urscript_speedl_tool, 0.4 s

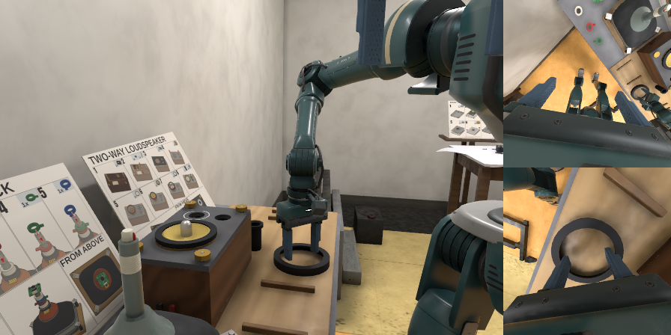R 113 379 764, 1 100 -1, -88 1 -47, 64. L 131 -27 285, 0 100 0, -38 0 93, 110. Base. Camera 417, 0 23 97, 100 1 0

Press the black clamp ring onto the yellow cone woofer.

speedl(in_tool([0.000, 0.001, 0.007, 0.00, 0.00, 0.00]), a=5) # right
rq_move(106) # right
speedl(in_tool([0.000, 0.000, 0.000, 0.00, 0.00, 0.00]), a=5) # left
rq_move(0) # left
set_base([0.000, 0.000, 0.000])
